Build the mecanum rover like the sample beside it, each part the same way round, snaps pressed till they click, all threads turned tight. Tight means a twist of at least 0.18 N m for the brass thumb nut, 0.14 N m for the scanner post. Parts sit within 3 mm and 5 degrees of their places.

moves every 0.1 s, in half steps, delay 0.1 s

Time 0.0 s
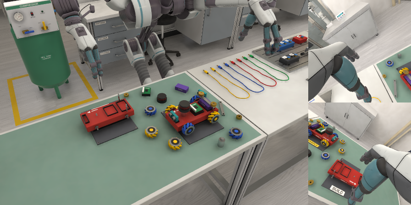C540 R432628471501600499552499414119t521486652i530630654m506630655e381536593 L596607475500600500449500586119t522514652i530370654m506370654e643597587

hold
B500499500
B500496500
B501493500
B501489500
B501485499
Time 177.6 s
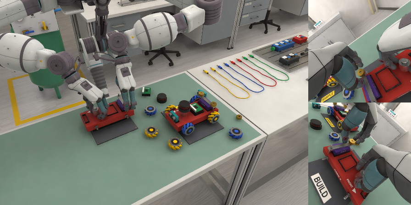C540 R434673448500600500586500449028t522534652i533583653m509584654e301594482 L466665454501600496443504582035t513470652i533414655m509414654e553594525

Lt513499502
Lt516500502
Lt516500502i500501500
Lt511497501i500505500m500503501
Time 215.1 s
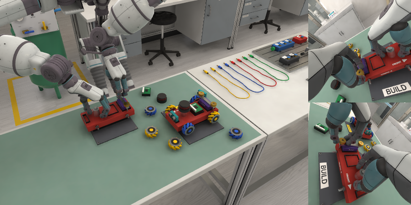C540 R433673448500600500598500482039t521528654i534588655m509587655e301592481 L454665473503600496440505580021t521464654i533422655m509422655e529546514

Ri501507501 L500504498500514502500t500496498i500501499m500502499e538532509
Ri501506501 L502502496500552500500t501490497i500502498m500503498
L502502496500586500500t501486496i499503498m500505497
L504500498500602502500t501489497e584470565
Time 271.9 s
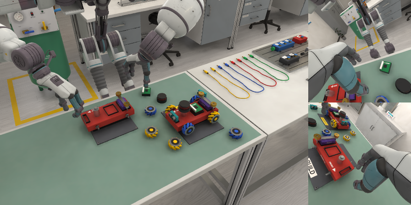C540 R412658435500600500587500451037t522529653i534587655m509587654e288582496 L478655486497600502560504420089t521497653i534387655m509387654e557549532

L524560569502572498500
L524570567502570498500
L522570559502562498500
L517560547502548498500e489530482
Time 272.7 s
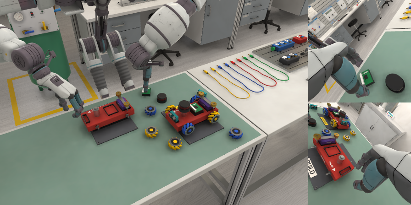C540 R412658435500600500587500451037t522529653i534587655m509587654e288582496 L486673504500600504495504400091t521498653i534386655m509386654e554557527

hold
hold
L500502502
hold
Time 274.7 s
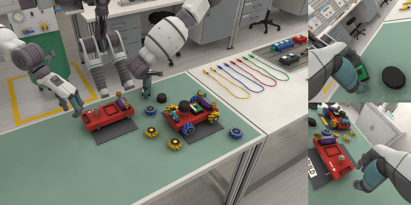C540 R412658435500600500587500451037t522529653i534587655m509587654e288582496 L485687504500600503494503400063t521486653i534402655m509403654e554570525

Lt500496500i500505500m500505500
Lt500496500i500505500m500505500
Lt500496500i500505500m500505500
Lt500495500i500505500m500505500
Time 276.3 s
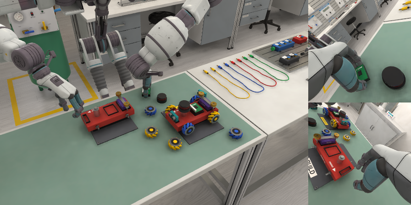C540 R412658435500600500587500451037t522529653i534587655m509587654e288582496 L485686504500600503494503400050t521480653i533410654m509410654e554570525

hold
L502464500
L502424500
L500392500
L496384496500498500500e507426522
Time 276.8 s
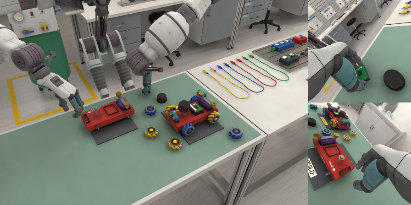C540 R412658435500600500587500451037t522529653i534587655m509587654e288582496 L485676504500600503494503400050t521480653i533410654m509410654e557561529

L479390475502492500500e488434506
L460412449504482498500
L440448422504474498500
L427476406502468498500
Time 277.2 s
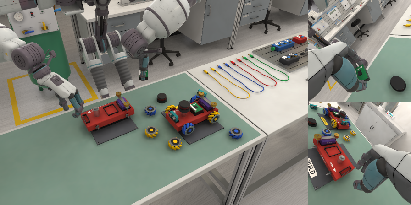C540 R412658436500600500587500451037t522529653i534587655m509587654e288582496 L479654498501600504503504400050t521480653i533410654m509410654e552552527

L419496399502466498500
L419500397502466498500e420526439
L419504399502466498500e418528443
L419506399502466498500e420532449
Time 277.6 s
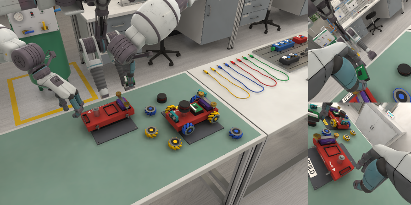C540 R412658435500600500587500451037t522529653i534587655m509587654e288582496 L463652476501600507528506404050t521480653i533410654m509410654e535557514

L421522403502466498500e431570454
L429538412500470498500e449614462
L458562445498480500500e477632479
L485578480e498624498
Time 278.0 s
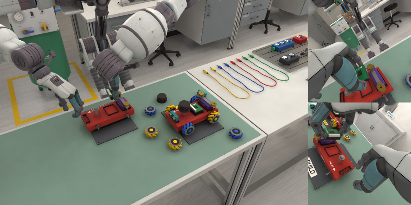C540 R412658435500600500587500451037t522529653i534587655m509587654e288582496 L447657457501600510548508413049t521480653i533410654m509410654e524578507

L498556498e506578504
L500522502
hold
hold
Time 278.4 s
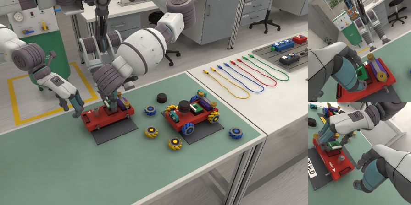C540 R412658435500600500587500451037t522529653i534587655m509587654e288582496 L447666456500600509550508414049t521480653i533410654m509410654e525587507

hold
L502502498
L502510500t504455486i498523494m499521493e496514498
L498524502502502498500t505451484i498525493m499523492e494538502
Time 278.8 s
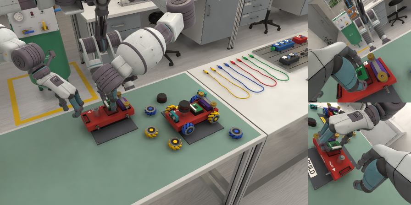C540 R412658435500600500587500451037t522529653i534587655m509587654e288582496 L446667456500600509550507414049t521480653i533410654m509410654e525588507

L496528504502502496500t505450484i498526493m499524492e492546502
L496518502e496536502
L498502496e496520502
L498500492t505450483e494518500
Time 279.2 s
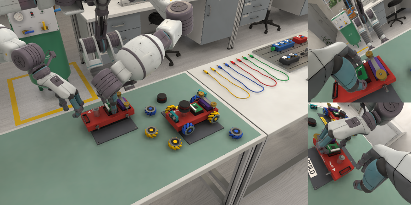C540 R412658435500600500587500451037t522529653i534587655m509587654e288582496 L446671457502599510549507413049t521480653i534410654m509410654e523596508

L498502494498500502500e498520502
L500506498494500502500e512522508
L502504502492500504500e520514511
L504506504490500504500
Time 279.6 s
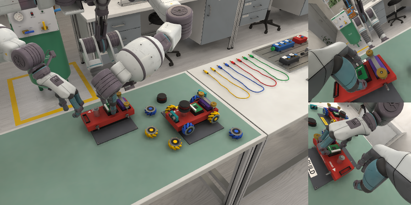C540 R412658436500600500587500451037t522529653i534587655m509587654e288582496 L445671456501600507549506413049t522479653i534409655m509410655e525600509

L504512504
L502522502
L502534500498500498500
L502542500494500496500e502526506
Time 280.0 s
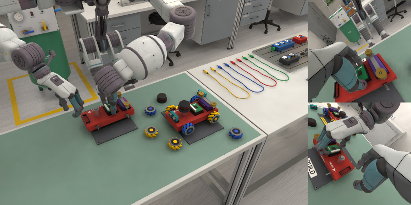C540 R412658436500600500587500451037t522529653i534587655m509587654e288582496 L446672457499600504549504413049t521480653i534410655m509411653e527601510

L502544498496500496500e500534508
L504544496506500500500e490534504
L506544494508500502500
L504544498498500502500
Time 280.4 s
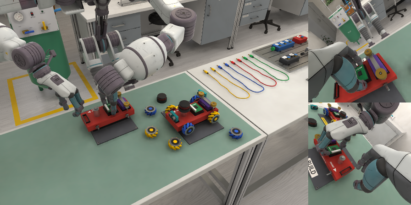C540 R412658436500600500587500451037t522529653i534587655m509587654e288582496 L446672457497600504549505413049t521480653i534411654m509411653e527604511

L502544500496498498500
L502544498502498490500
L500544496506500488500
hold
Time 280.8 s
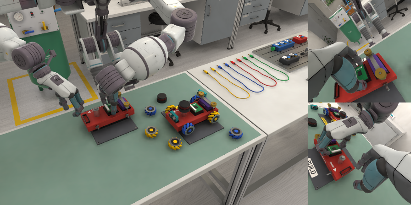C540 R412658436500600500587500451037t522529653i534587655m509587654e288582496 L446672457499600503549503413049t521481653i534411654m509411652e526603510

hold
hold
L504518498498498496500
L504496498498498498500
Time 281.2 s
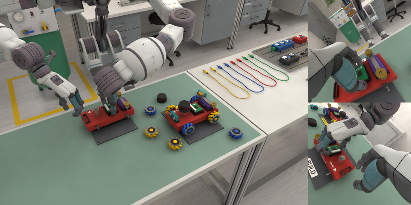C540 R412658436500600500587500451037t522529653i534587655m509587654e288582496 L446672457499600504549504413049t521481653i534411654m509411652e527603510

L504492498498500500500
hold
L502496500
hold
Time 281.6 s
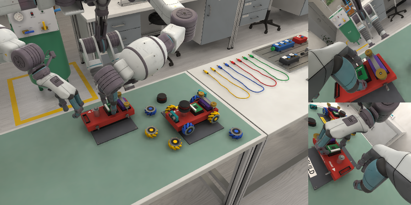C540 R412658435500600500587500451037t522529653i534587655m509587654e288582496 L446671456499600503549503413049t521480653i534411654m509411654e528602511

hold
L500500498
L500496500m499524491
hold
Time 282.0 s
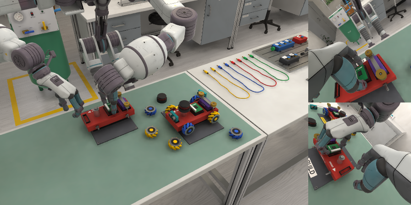C540 R412658435500600500587500451037t522529653i534587655m509587654e288582496 L446671456499600503549503413049t521480653i534411654m509411654e528602511

hold
L500500500
hold
L500502500502500500500
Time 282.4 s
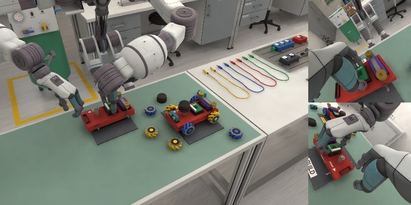C540 R412658435500600500587500451037t522529653i534587655m509587654e288582496 L446670456499600503549503413049t521480653i534411654m509411654e528601511

L500508500504498500500
L500514500504498500500
L500512500
L500508500502500500500
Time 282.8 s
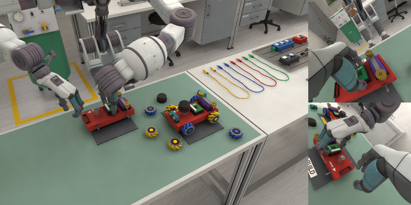C540 R412658436500600500587500451037t522529653i534587655m509587654e288582496 L446671456499600504550504413049t521480653i534411654m509411654e527602511

hold
hold
Lt503473495i498513497m499513496
Lt500501500i500501500m500501500
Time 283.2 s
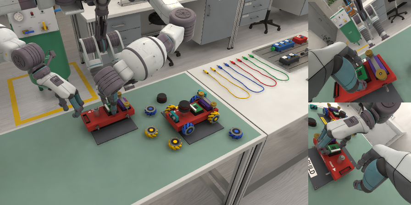C540 R412658436500600500587500451037t522529653i534587655m509587654e288582496 L446671456500600505550504414049t521480653i534411654m509410654e527602510

Li500499500m500499500
hold
Lt500499500i500499500
Lt500501500m500499500
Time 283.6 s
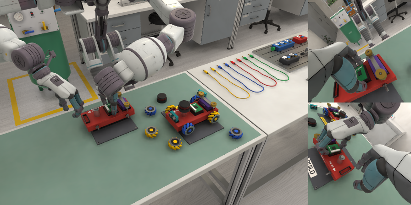C540 R412658435500600500587500451037t522529653i534587655m509587654e288582496 L446672456499600505550505414054t520483653i534408655m509408655e527603510

Lt500504500i500496500m500496500
L500502500t501505500i500491500m500491500
Lt501503500i500490500m500491500
Lt501500500i499495500m500495500
Lt500498500m500499500
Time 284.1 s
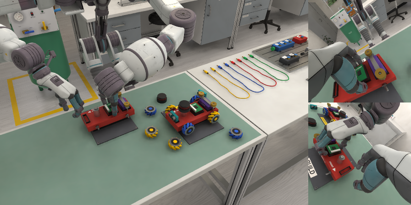C540 R412658435500600500587500451037t522529653i534587655m509587654e288582496 L446672456499600505550505414067t521487653i534399655m509400655e527603511

Li500501500m500501500
L502500498498500502500t500498500i500501500
L504496494496500504500
L504496494
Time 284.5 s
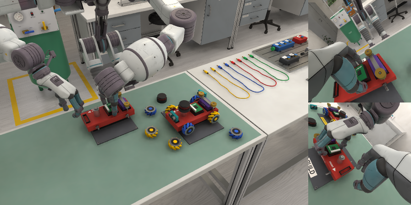C540 R412658435500600500587500451037t522529653i534587655m509587654e288582496 L446672456498600504550504413064t521484653i534400655m509400655e528603511

hold
L500502500
L500504500
hold
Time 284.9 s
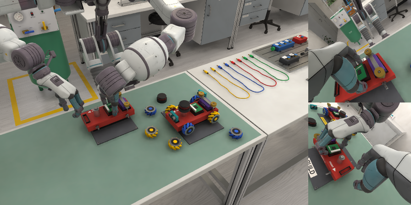C540 R412658435500600500587500451037t522529653i534587655m509587654e288582496 L447672455498600504550504413064t521484653i534400655m509400655e528603511

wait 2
Lt500497500i500504500m500504500
Lt500495500i500505500m500505500
Li500505500m500505500
Lt500496500i500505500m500505500
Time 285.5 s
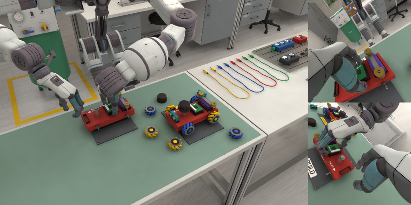C540 R412658435500600500587500451037t522529653i534587655m509587654e288582496 L447672455498600504550504413057t521481653i534403655m509403655e528603511

Lt500496500i500500499m500500499
Li500499500m500499500
Lt500493500i500504500m500505499
Lt502476495i499515498m499515496
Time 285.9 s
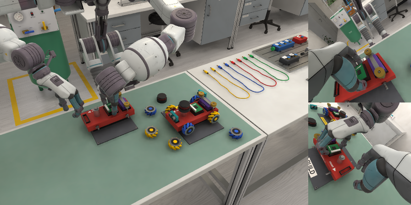C540 R412658435500600500587500451037t522529653i534587655m509587654e288582496 L447672455498600504550504413054t521478653i534403654m509403655e528603511

Lt504460488i498524495m499523493
Lt504454485i498526494m499525492
Lt505453484i498526494m499526492
hold
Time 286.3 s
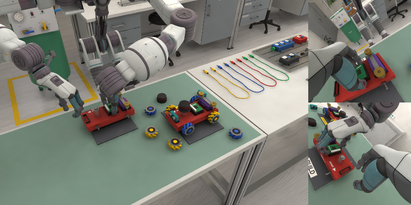C540 R412658435500600500587500451037t522529653i534587655m509587654e288582496 L447672455498600504550504413049t521476653i534406654m509406654e528603511

Li497526494
hold
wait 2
L502516498
L502532498
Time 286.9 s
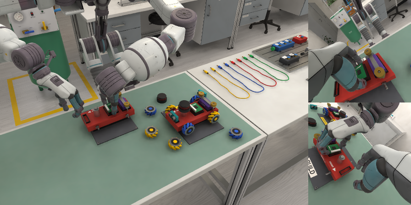C540 R412658435500600500587500451037t522529653i534587655m509587654e288582496 L447672455498600504550504413049t521476653i534406655m509406654e528603511

L502542500496500498500
L502552500494500496500
L502554496504500500500
L504552494512500506500
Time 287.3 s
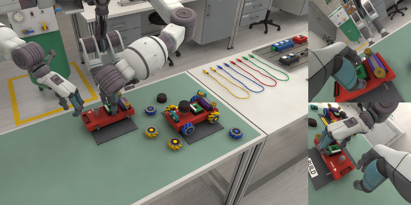C540 R412658437500600500587500451037t522529653i534587655m509587654e288582496 L446673456498600501550502413049t521477653i534408654m509407653e527604511

L506552496506500506500
L506554500498500504500
L504552498502498498500
L502552496510498490500
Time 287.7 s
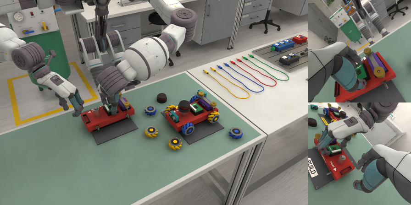C540 R412658436500600500587500451037t522529653i534587655m509587654e288582496 L447673456495600500550502413049t521476653i533407655m509407653e529604512

L500552494510500490500
hold
hold
hold
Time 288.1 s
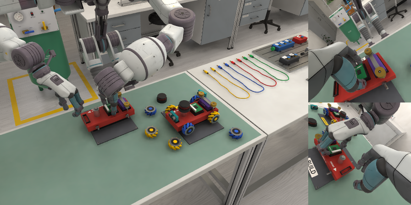C540 R412658436500600500587500451037t522529653i534587655m509587654e288582496 L446673456499600503550503413049t521476653i534407655m510407653e526603510

L504522498504500500500
L506496498502500502500
L504490498
hold
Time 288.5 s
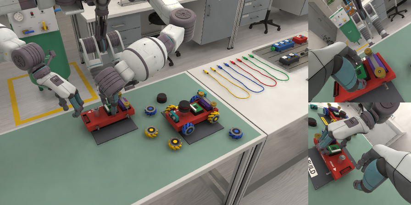C540 R412659435500600500587500451037t522529653i534587655m509587654e288582496 L447672455498600503550504413049t521476653i534407655m509406654e528603511

hold
L500500500500500500500
hold
L500500498
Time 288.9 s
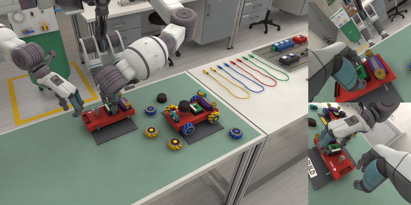C540 R412658436500600500587500451037t522529653i534587655m509587654e288582496 L447671455498600503550504413049t521476653i534407655m509407654e528603511

L500496500
hold
L500498502
hold
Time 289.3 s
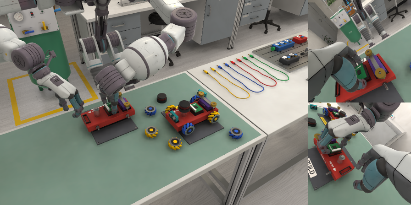C540 R412658435500600500587500451037t522529653i534587655m509587654e288582496 L447670455498600504550504413049t521476653i534407655m509407654e528602511

hold
hold
L500500500
L502488500504500500500
L504478502508500500500
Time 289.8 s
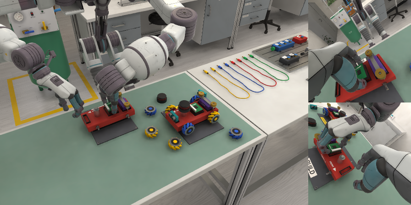C540 R412658435500600500587500451037t522529653i534587655m509587654e288582496 L447669455498600505550505413049t521476653i534407655m509407654e528602511

L502484502508500500500
L500496500
hold
hold
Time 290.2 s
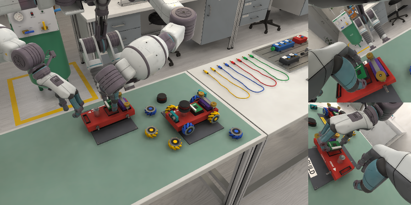C540 R412658435500600500587500451037t522529653i534587655m509587654e288582496 L447667456498600508550508414049t521476653i534407655m509407654e527601510

L500508500488500500500
L502516500478500497500
L502518500484500497500
L500514500
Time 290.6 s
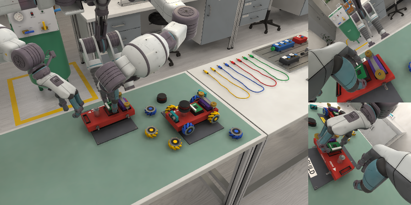C540 R412658436500600500587500451037t522529653i534587655m509587654e288582496 L448670455499600498550499413049t521476653i534407655m509407654e530601512

L498510500
hold
L494502502
L490502504500500502500
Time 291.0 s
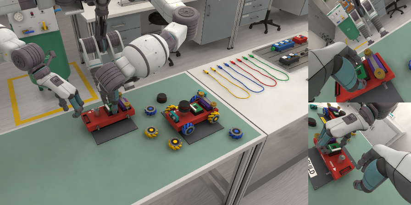C540 R412658435500600500587500451037t522529653i534587655m509587654e288582496 L447671455499600498550499413049t521476653i534407655m509407654e530601512

L494504502500500504500
L500504500500500508500
L504506500502500510500
L506508500502500508500
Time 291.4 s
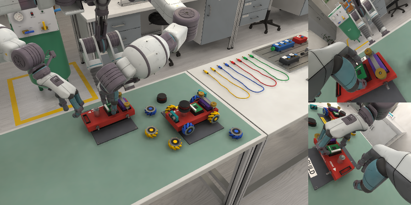C540 R412658435500600500587500451037t522529653i534587655m509587654e288582496 L446672455494600498550501413049t522477653i534408655m509407654e531604513

L506518500
L504526500500500502500
L502536500496500498500
L502542500
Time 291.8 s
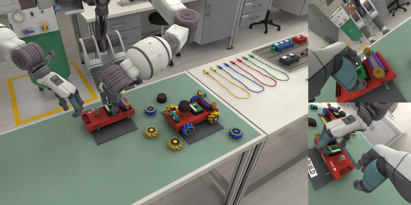C540 R412658436500600500587500451037t522529653i534587655m509587654e288582496 L447673456492600497550501413049t521477653i533408654m509408654e532605514

L502544496504500500500
L504544494510500504500
L504544498504500506500
L502546500498500504500
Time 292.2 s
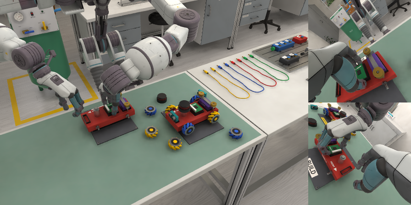C540 R412658436500600500587500451037t522529653i534587655m509587654e288582496 L447673456490599497550502413049t521477653i533408654m509408654e532605514

L502544498502502498500
L500544496508502490500
hold
L502544496504500496500
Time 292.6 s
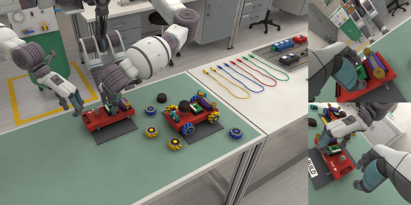C540 R412658436500600500587500451037t522529653i534587655m509587654e288582496 L447673456494600498549502413049t521478653i533408654m509408653e531605513

hold
hold
L504516498502500500500
L504494498502500502500
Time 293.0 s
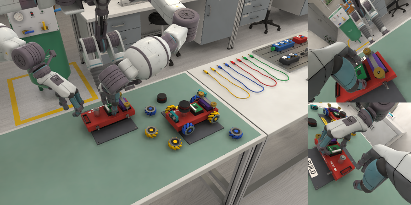C540 R412658436500600500587500451037t522529653i534587655m509587654e288582496 L447673456493600498549502413049t521477653i533408654m509408654e531605513

L502490498
L502490500500500502500
hold
hold
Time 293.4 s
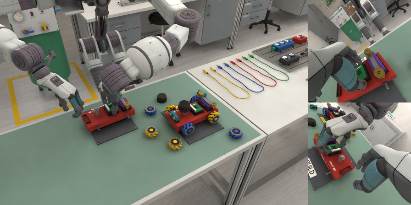C540 R412658435500600500587500451037t522529653i534587655m509587654e288582496 L447671456492600499549503413049t521477653i534408655m509408654e532604513

hold
hold
L500504498
hold
